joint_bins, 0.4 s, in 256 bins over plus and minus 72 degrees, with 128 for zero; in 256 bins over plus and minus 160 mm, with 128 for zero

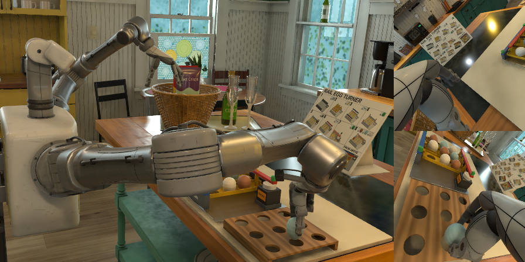R joints 98 96 -96 104 133 -55 -45, 573 -427 85, 0 0 -100, 50 87 0, 23, tips 14 22 134, 16 75 135, 7 47 74, -11 43 66. L joints 68 88 -22 117 100 -90 31, 543 359 296, 0 0 -100, -94 34 0, 104, tips 9 10 133, 25 -112 135, 6 -113 135, -11 -113 131. Torso joints 570. Base. Camera -71 -1136 561, 44 86 -27, 89 -44 4

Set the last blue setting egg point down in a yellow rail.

139 126 125 148 117 137 154 19 128 128 128 128 128 128 128 128 125 128 129 125 128 128 128 128 128 128 128 255 128 128 128 128 128 128 128 128 128 128 128 128 128 128 128 128
